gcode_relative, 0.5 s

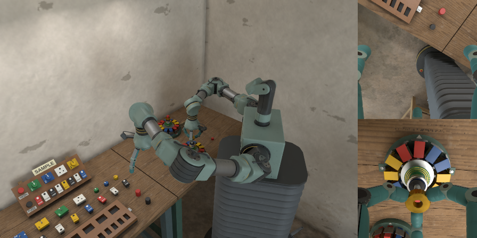R 387 -229 138, 0 0 -100, 84 55 0, 28, tips 0 -22 131, 20 11 131, -19 10 131. L 490 262 380, 0 0 -100, 50 -86 0, 142, tips 0 82 147, 71 -41 147, -71 -41 147. Base. Camera 144 1078 1159, 20 -81 -55, -97 -23 -2

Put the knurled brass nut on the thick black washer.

T1 G91 G1 X-0.2 Y-0.1 Z-5.6 A0.0 B0.0 C0.0 S13.3
